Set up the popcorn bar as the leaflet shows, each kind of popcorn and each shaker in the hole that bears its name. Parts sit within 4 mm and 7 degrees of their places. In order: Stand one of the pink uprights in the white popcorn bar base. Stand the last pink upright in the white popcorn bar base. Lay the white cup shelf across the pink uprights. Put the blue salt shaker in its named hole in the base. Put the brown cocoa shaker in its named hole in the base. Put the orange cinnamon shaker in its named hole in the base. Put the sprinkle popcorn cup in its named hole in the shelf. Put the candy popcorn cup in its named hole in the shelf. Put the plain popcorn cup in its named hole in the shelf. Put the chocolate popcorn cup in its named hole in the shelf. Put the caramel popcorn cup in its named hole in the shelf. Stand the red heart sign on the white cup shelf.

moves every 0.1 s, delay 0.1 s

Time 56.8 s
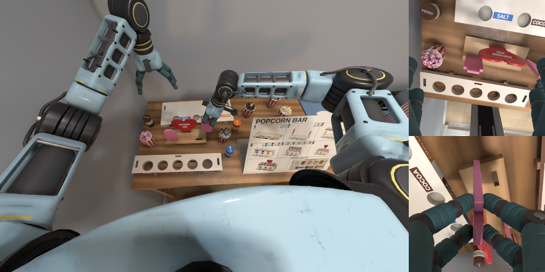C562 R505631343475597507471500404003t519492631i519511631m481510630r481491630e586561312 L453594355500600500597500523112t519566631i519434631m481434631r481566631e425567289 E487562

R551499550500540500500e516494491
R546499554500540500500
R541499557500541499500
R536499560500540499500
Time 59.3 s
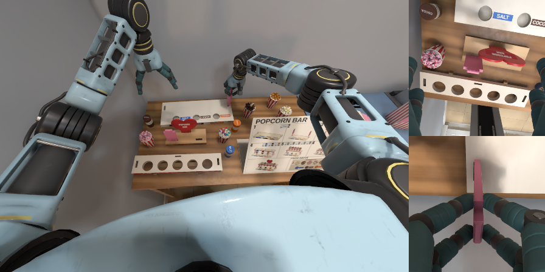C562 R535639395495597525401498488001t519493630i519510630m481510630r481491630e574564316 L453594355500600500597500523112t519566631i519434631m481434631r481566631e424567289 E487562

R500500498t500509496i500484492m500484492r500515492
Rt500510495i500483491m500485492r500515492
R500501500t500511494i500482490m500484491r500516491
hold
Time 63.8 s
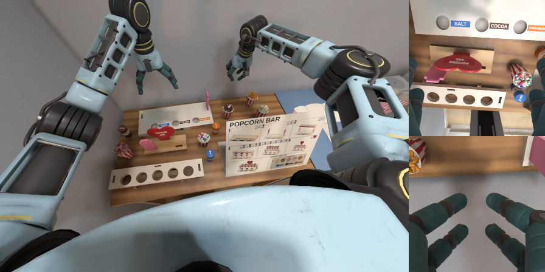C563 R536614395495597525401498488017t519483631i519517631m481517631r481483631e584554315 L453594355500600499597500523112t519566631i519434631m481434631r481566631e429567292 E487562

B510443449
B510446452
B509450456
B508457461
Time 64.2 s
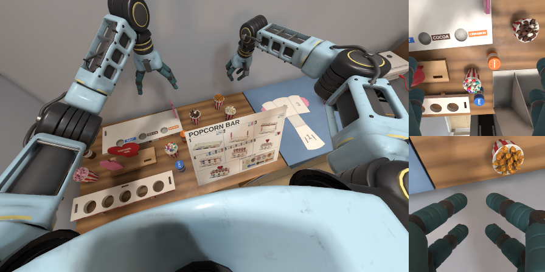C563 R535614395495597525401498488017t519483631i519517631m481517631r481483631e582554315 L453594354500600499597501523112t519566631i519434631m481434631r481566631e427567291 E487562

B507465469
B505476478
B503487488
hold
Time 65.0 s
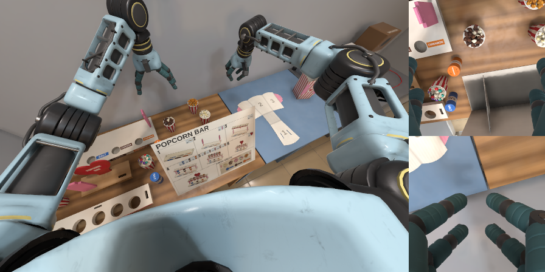C562 R535613395495597525401498488017t519483631i519517631m481517631r481483631e580554316 L453594354500600500597500523112t519566631i519434631m481434631r481566631e425567289 E487562

hold
hold
hold
hold
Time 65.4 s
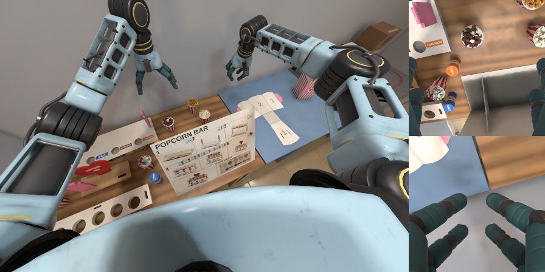C563 R535614395495597525401498488017t519483631i519517631m481517631r481483631e578554316 L453594355500600499597500523112t519566631i519434631m481434631r481566631e424567289 E487562

hold
hold
hold
L491503490501504500500t500489500i500511500m500511500r500489500e485504495
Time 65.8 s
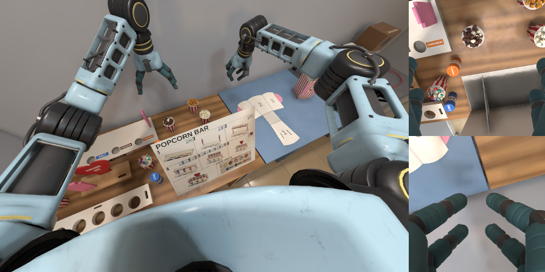C562 R535613395495597525401498488017t519483631i519517631m481517631r481483631e579554316 L453594355500600500597500523112t519566631i519434631m481434631r481566631e425567289 E487562

L480506480502508500500t500488500i500512500m500512500r500488500e470511488
L468511468503514500500t500489500i500511500m500511500r500489500e451514478
L459514459503518500500t500489500i500511500m500511500r500489500e437510468
L451517452504522500500t500489500i500511500m500511500r500489500e426501457
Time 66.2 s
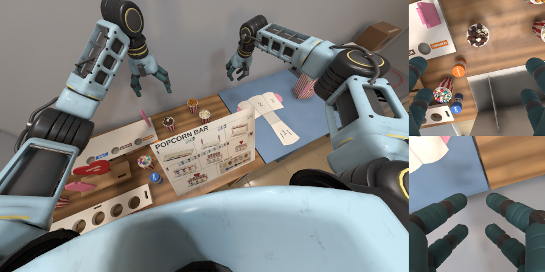C563 R535613395495597525401498488017t519483631i519517631m481517631r481483631e579554316 L447596349500600503599500513091t519553631i519446631m481446631r481554631e411571283 E487562

L447520446503524500500t500489500i500511500m500511500r500489500e423491447
L445522443503525500500t500489500i500511500m500511500r500489500e428491438
L444522441503525499500t500489500i500511500m500511500r500489500e438494431
L444522441503525499500t500489500i500511500m500511500r500489500e447494425
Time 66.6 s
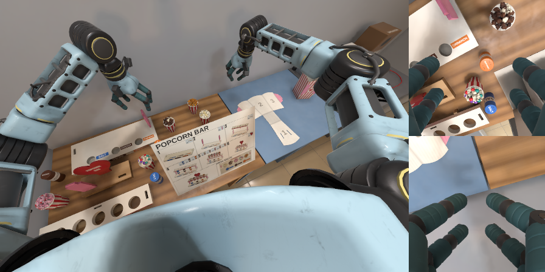C562 R535613395495597525401498488017t519483631i519517631m481517631r481483631e579554316 L433601336500600508600501491068t519541631i519457632m481457632r481543631e393569270 E487562

L444521442503526499500t500488500i500511500m500511500r500489500
L444521442503526498500t500488500i500512500m500512500r500488500
L443520443503526498500t500487499i500512499m500512499r500488499
L443520443504526498500t500494499i500513499m500513499r500487499
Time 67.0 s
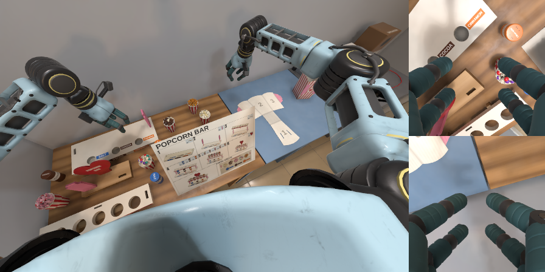C562 R535613395495597525401498488017t519483631i519517631m481517631r481483631e579554316 L416609318504599511593500464040t519526632i519470632m481470632r481530632e377567245 E487562

L443520444504526498500t500495500i500506500m500506500r500494500
L444519444504526498500i500505500m500505500r500495500
L444519444503525498500t500497499i500504499m500504499r500496499
L444519445503525497500t500491497i500514495m500514495r500486495
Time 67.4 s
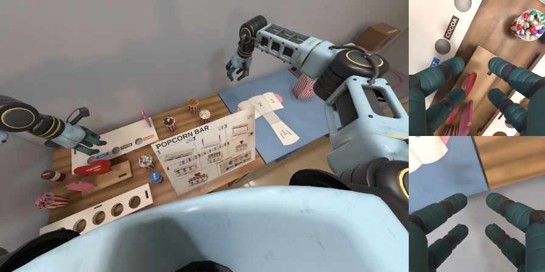C562 R535613395495597525401498488017t519483631i519517631m481517631r481483631e579554316 L396616298512598514577500436021t519518631i519481631m481481631r481519631e373549214 E487562

L444519445503525497500t500500501i500501500m500501500r500499500
L446518448503524497500t500502501r500502501
L450517451503523497500
L458514458502520498500
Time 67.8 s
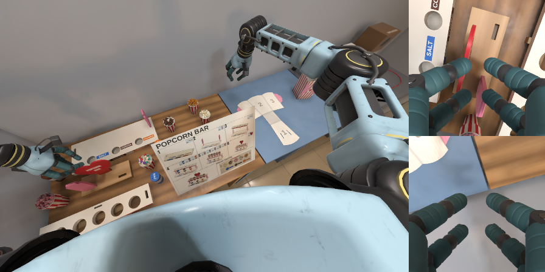C562 R535613396495597525401498488017t519483631i519517631m481517631r481483631e579554316 L380622283518597513560500420014t519515631i519485630m481485630r481515630e376539205 E487562

L466512466501516498500
L479507478501511499500
L489504488
hold
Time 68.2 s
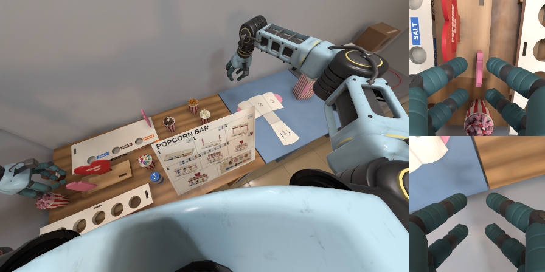C562 R535613396495597525401498488017t519483631i519517631m481517631r481483631e579554317 L368626272524596512544500410018t519517631i519483631m481483631r481517631e378536202 E487562

hold
L501499499
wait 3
L502499499
L502498498
hold
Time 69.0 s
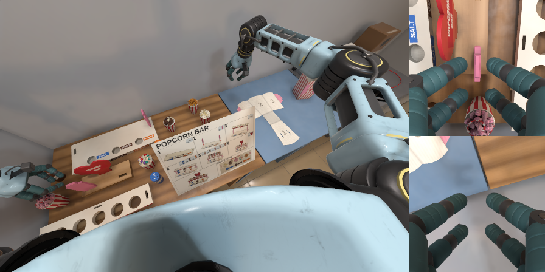C562 R535613396495597525401498488017t519483631i519517631m481517631r481483631e579554316 L367627270524597511541500409018t519517631i519483631m481483631r481517631e378536201 E487562

hold
hold
hold
L502510500
L502521500
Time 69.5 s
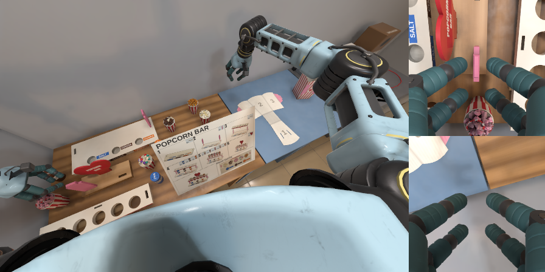C562 R535613396495597525401498488017t519483631i519517631m481517631r481483631e579554317 L367626270524597511541500409018t519517631i519483631m481483631r481517631e378536201 E487562

L502533500
L502538499499500500500
L502537499
L501532499
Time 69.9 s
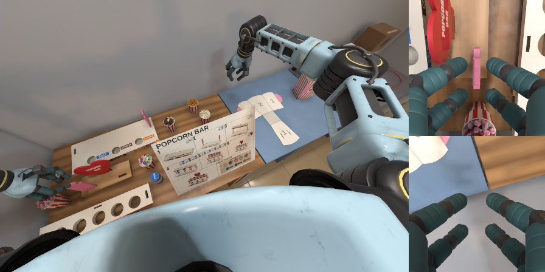C562 R535613396495597525401498488017t519483631i519517631m481517631r481483631e579554317 L368637270524596511541500409018t519517631i519483631m481483631r481517631e375541205 E487562

L501521498
hold
hold
hold
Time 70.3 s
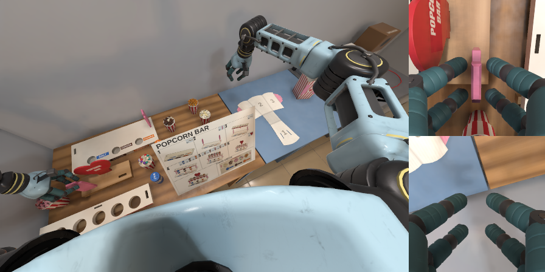C562 R535613396495597525401498488017t519483631i519517631m481517631r481483631e579554316 L368643270524597510541499409018t519517631i519483631m481483631r481517631e375543207 E487562

hold
Lt500495500i500505500m500505500r500496500
hold
Lt500495500r500496500
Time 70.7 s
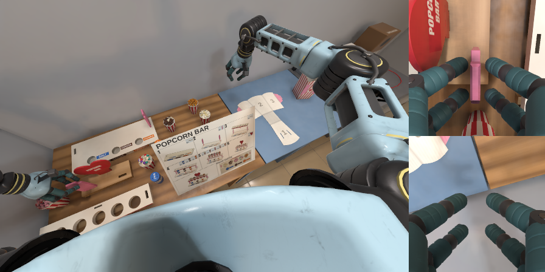C562 R535613396495597525401498488017t519483631i519517631m481517631r481483631e579554316 L368644270524597510541499409013t519514631i519485631m481485631r481515631e375543207 E487562

Lt500495500i500505500m500505500r500496500
Lt500495500i500505500m500505500r500496500
Lt500501500i500499500m500505500r500496500
Lt500497498i500505498m500505498r500496498
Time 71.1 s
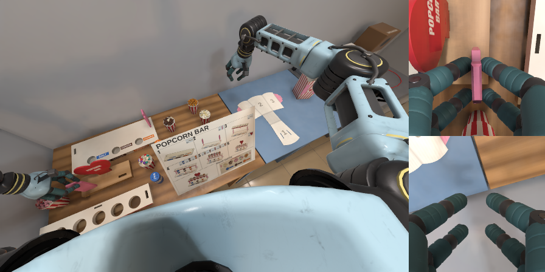C562 R535613396495597525401498488017t519483631i519517631m481517631r481483631e579554316 L368643270524597510541499409007t519511632i519488632m481489632r481512631e375543207 E487562

Lt500490495i500515493m500513493r500487494
Lt500484493i500523489m500521489r500479489
Lt500484492i500524487m500522487r500477487
L501498500m500522488r500478488
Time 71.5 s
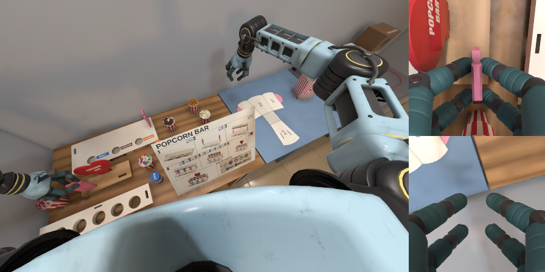C562 R535613396495597525401498488017t519483631i519517631m481517631r481483631e579554316 L368644270524597510541499409003t519509630i519490631m481491631r481510630e375543207 E487562

L501490499t500485493
L500479499500499500500
L496465499500492500500
L489456501500483500500
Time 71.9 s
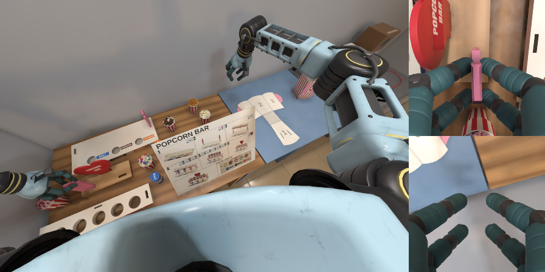C562 R535613396495597525401498488017t519483631i519517631m481517631r481483631e579554316 L368640270524597510542500409003t519509630i519490631m481491631r481510630e375542206 E487562

L471456503500473500500
L455462506500465500500
L442472511500461500500
L436481517501459500500
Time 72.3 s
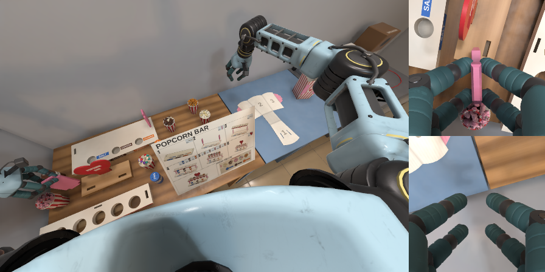C562 R535613396495597525401498488017t519483631i519517631m481517631r481483631e579554317 L358627272519597517567499425003t519509630i519490631m481491631r481510630e377537202 E487562

L438487526501459500500
L443490536501459501500
L455492549500459501500
L468494559500458501500
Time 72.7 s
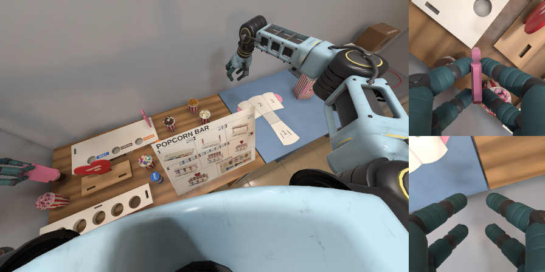C562 R535613396495597525401498488017t519483631i519517631m481517631r481483631e579554317 L338623281511597524592499462003t519509630i519490631m481491631r481510630e375542207 E487562

L481499566501457501500
L491506569501458501500
L499519564501459501500
L503530556501461501500e507534551
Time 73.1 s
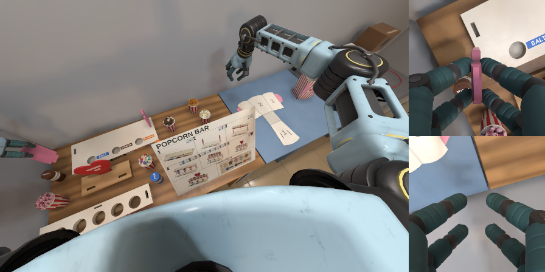C562 R536613396495597525401498488017t519483631i519517631m481517631r481483631e579554316 L331623301500597526600499507003t519509630i519490631m481491631r481510630e372556221 E487562

L504536540501467501500
L504536524500475502500
L503526511500485502500
hold
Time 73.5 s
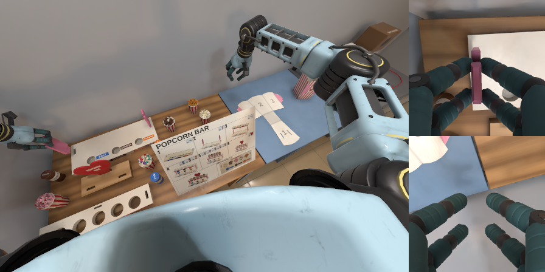C562 R535613395495597525401498488017t519483631i519517631m481517631r481483631e579554316 L331634313491597524591499541003t519509630i519490631m481491631r481510630e374565234 E487562

hold
hold
hold
hold
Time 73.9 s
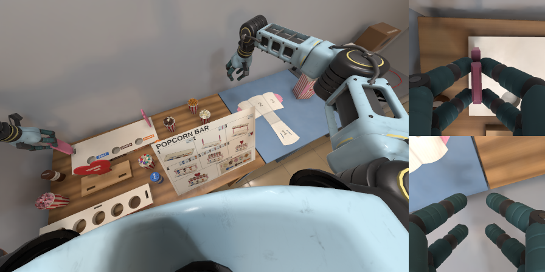C562 R535613395495597525401498488017t519483631i519517631m481517631r481483631e579554316 L331637314489597523590500544003t519509630i519490631m481491631r481510630e375567236 E487562

L502500500
L501501500501501500500
L501503500501503500500
L501505500
L501506500
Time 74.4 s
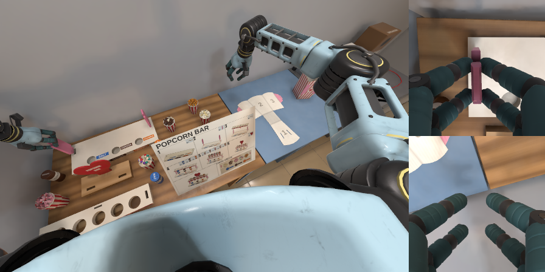C562 R535613395495597525401498488017t519483631i519517631m481517631r481483631e579554316 L331637314489596524590499543003t519509630i519490631m481491631r481510630e375567236 E487562

L501506499
L501506499
L502506499
L502506499
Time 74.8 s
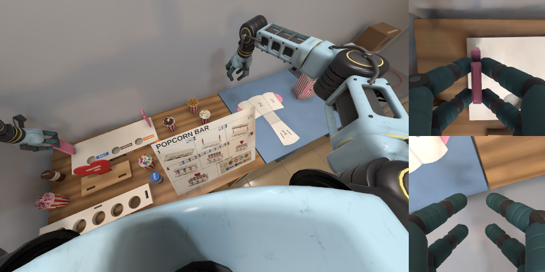C562 R535613395495597525401498488017t519483631i519517631m481517631r481483631e579554316 L331640314490596524591499542003t519509630i519490631m481491631r481510630e376569237 E487562

L501507499
L501507499
L501507499
L501506499
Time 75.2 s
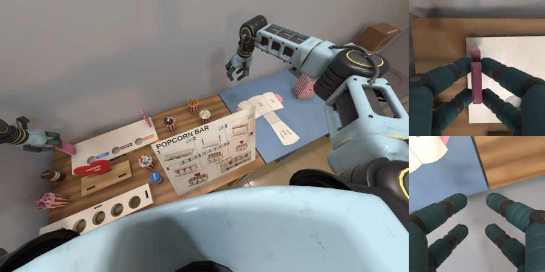C562 R535613395495597525401498488017t519483631i519517631m481517631r481483631e579554316 L331642314490596524591499542003t519509630i519490631m481491631r481510630e376569237 E487562

hold
hold
L502500499
hold
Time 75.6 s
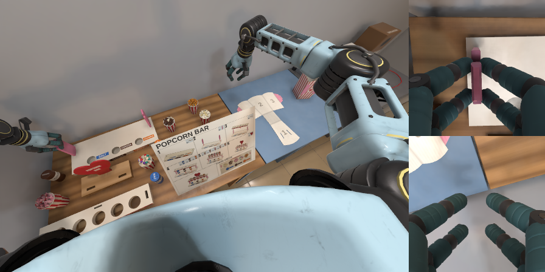C562 R535613395495597525401498488017t519483631i519517631m481517631r481483631e579554316 L331644314489596524591499542003t519509630i519490631m481491631r481510630e376570238 E487562

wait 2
Lt500489495i500519490m500518490r500482491
L501499499t500496498i500508497m500507497r500493497
Lt500501500i500499500m500499500r500501500
L501496499t500503500i500497500m500497500r500503500
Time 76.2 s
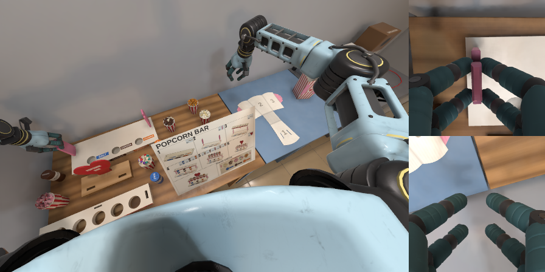C562 R535613395495597525401498488017t519483631i519517631m481517631r481483631e579554316 L331644314489596524591499542004t519509630i519489631m481490631r481510630e376570238 E487562

L501489499t500504500i500495500m500495500r500505500
L501478498t500516500i500484500m500484500r500516500
L502465495500504500500t500526500i500474500m500474500r500526500
L505458489499508500500t500534500i500466500m500466500r500534500
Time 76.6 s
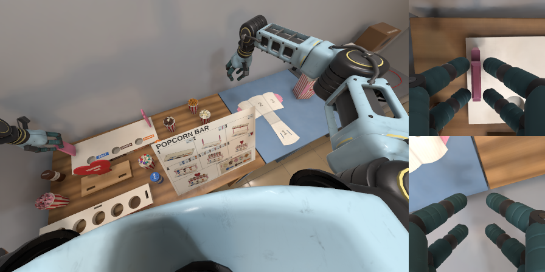C562 R535613395495597525401498488017t519483631i519517631m481517631r481483631e579554316 L331641314489596524591499542018t519516631i519483631m481484631r481517631e376569237 E487562

L513465471498518499500t500533500i500467500m500466500r500533500
L522479452496526499500
L529495438494533499500i500488499
L535504432493536499500
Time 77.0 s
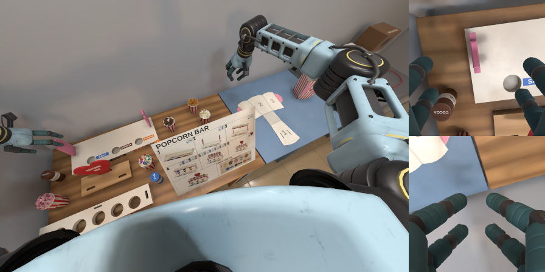C562 R535613395495597525401498488017t519483631i519517631m481517631r481483631e579554316 L334631307493597524596500527094t519556631i519446632m481447632r481553632e373562227 E487562

L539510431493537499500
L542512431493538499500
L546514433493538500500e509460466
L549514435493538501500e511463471
